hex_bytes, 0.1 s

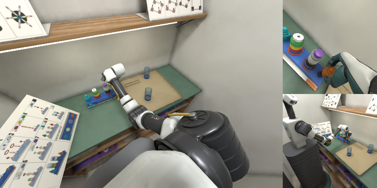R -217 556 555, 0 100 0, -65 0 76, 27, tips 15 24 124, 24 65 126, 6 68 125, -10 43 56, -22 42 51. Base. Head -38 50. Camera 669, 1 77 63, 100 -1 0

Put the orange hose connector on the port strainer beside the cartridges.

80A7FB81B800800800DE7800800800800800800800800800800800800800800800800800800800800
